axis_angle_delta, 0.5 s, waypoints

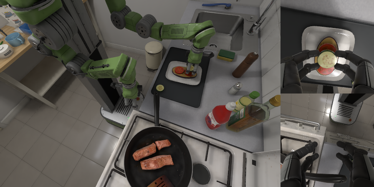R 360 -217 98, 0 0 -100, -25 97 0, 49, tips 18 -33 146, 18 33 146, -18 33 146, -18 -33 146. L 585 117 56, 0 0 -100, 14 -99 0, 35, tips 19 25 131, 18 -26 130, -18 -26 130, -18 26 130. Base. Camera 561 -468 681, -27 44 -86, 92 39 -9

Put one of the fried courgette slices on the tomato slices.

right position: 0.0 0.0 0.0; gripper: 5.0; thumb: 0.0 0.0 0.0; index: 0.0 0.0 0.0; middle: 0.0 0.0 0.0; ring: 0.0 0.0 0.0
left position: 0.2 -0.1 -1.5; gripper: 3.3; thumb: 0.0 -0.1 -0.1; index: 0.0 0.1 0.0; middle: 0.0 0.1 0.0; ring: 0.0 -0.1 0.0
base: 0.0 0.0 0.0
